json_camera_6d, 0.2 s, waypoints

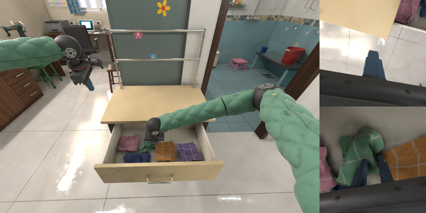R -34 228 829, -4 62 79, 100 0 4, 24. L -345 -93 652, 0 60 80, 2 80 -60, 0. Base. Head 0 39. Camera 1361, 0 -77 -64
{"right": {"position": [-0.034, 0.228, 0.829], "rotation": [-0.024, -0.788, 0.616, 0.999, 0.003, 0.043], "gripper": 0.024}, "left": {"position": [-0.345, -0.093, 0.652], "rotation": [1.000, -0.018, 0.015, 0.024, 0.800, -0.599], "gripper": 0.000}, "base": [0.000, 0.000, 0.000], "head": [0.002, 0.680]}

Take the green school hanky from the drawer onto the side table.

{"right": {"position": [-0.033, 0.228, 0.829], "rotation": [-0.024, -0.784, 0.621, 0.999, 0.005, 0.044], "gripper": 0.008}, "left": {"position": [-0.344, -0.093, 0.651], "rotation": [1.000, -0.017, 0.020, 0.025, 0.800, -0.600], "gripper": 0.000}, "base": [0.000, 0.000, 0.000], "head": [0.002, 0.680]}
